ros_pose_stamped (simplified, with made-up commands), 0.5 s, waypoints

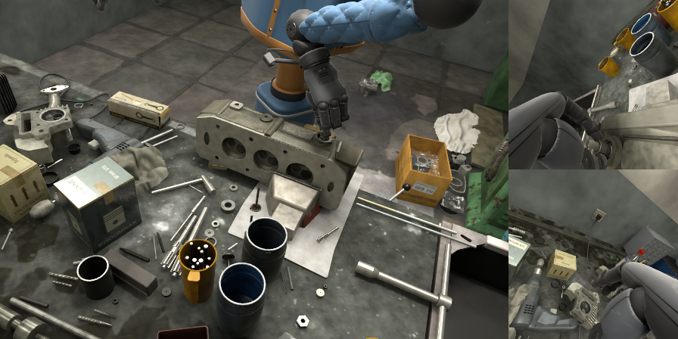R 524 79 366, 0 0 -100, 100 0 0, 96, tips 17 -13 122, 29 106 123, 6 107 125, -18 107 121. L 215 422 180, -23 22 -95, -25 -95 -16, 5, tips 17 -31 123, 25 -62 125, 6 -44 75, -13 -40 67. Camera 712 892 647, -42 -61 -68, -87 49 9
right_pose: {position: {x: 0.5243, y: 0.0792, z: 0.3661}, orientation: {x: -0.707, y: -0.707, z: 0.001, w: 0.000}}
right_gripper: {position: 0.0960}
right_thumb: {thumb_x: 0.0168, thumb_y: -0.0127, thumb_z: 0.1219}
right_index: {index_x: 0.0291, index_y: 0.1059, index_z: 0.1235}
right_middle: {middle_x: 0.0056, middle_y: 0.1070, middle_z: 0.1246}
right_ring: {ring_x: -0.0180, ring_y: 0.1068, ring_z: 0.1211}
left_pose: {position: {x: 0.2152, y: 0.4224, z: 0.1802}, orientation: {x: -0.980, y: 0.116, z: 0.129, w: 0.099}}
left_gripper: {position: 0.0054}
left_thumb: {thumb_x: 0.0166, thumb_y: -0.0311, thumb_z: 0.1233}
left_index: {index_x: 0.0249, index_y: -0.0621, index_z: 0.1252}
left_middle: {middle_x: 0.0056, middle_y: -0.0438, middle_z: 0.0748}
left_ring: {ring_x: -0.0131, ring_y: -0.0404, ring_z: 0.0667}

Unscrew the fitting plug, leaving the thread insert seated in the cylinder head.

right_pose: {position: {x: 0.5245, y: 0.0793, z: 0.3661}, orientation: {x: -0.707, y: -0.707, z: 0.002, w: 0.000}}
left_pose: {position: {x: 0.2152, y: 0.4223, z: 0.1801}, orientation: {x: -0.980, y: 0.116, z: 0.129, w: 0.099}}
left_gripper: {position: 0.0002}
left_thumb: {thumb_x: 0.0185, thumb_y: -0.0490, thumb_z: 0.1179}
left_index: {index_x: 0.0228, index_y: -0.0419, index_z: 0.1176}
left_middle: {middle_x: 0.0056, middle_y: -0.0439, middle_z: 0.0694}
left_ring: {ring_x: -0.0132, ring_y: -0.0404, ring_z: 0.0613}
